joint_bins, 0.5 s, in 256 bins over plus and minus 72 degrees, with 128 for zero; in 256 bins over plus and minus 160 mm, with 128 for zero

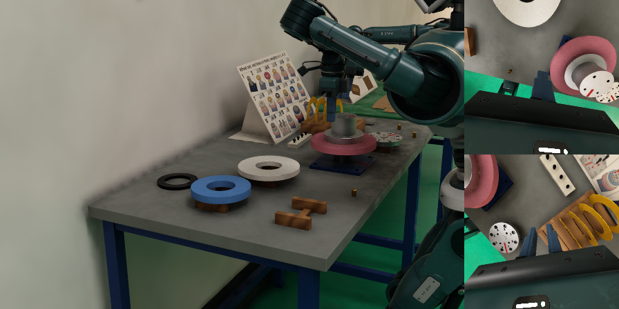R joints 106 76 -107 92 -70 80 -50, 448 -401 160, 6 31 -95, 90 -42 -8, 20. L joints 119 13 -109 110 -67 70 93, 349 -6 186, 1 0 -100, 8 -100 0, 0. Torso joints 419. Base. Camera -205 1557 620, 47 -83 -31, -88 -48 -3

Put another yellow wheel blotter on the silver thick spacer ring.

120 114 126 75 147 141 52 46 131 137 131 130 131 134 116 0 128 128 128 128
